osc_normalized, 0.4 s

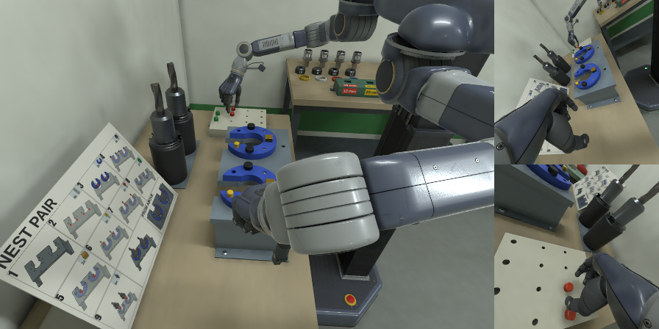R 473 -339 77, 0 0 -100, 50 87 0, 28, tips 15 17 124, 15 76 125, 6 44 74, -10 40 66, -22 39 59. L 344 477 291, 0 0 -100, -34 94 0, 34, tips 15 -13 124, 15 -80 125, 6 -44 74, -10 -40 66, -21 -39 59. Base. Camera 379 738 656, 1 -77 -64, -100 -5 3

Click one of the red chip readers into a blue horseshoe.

[-0.002, -0.001, -0.022, 0.000, 0.000, 0.000, 0.43, 0.000, 0.000, 0.000, 0.000, 0.000, 0.000, 0.000, 0.000, 0.000, 0.000, 0.000, 0.000, 0.000, 0.000, 0.000, 0.000, 0.000, 0.000, 0.000, 0.000, 0.000, 0.30, 0.000, 0.000, 0.000, 0.000, 0.000, 0.000, 0.000, 0.000, 0.000, 0.000, 0.000, 0.000, 0.000, 0.000, 0.000, 0.000, 0.000, 0.000]
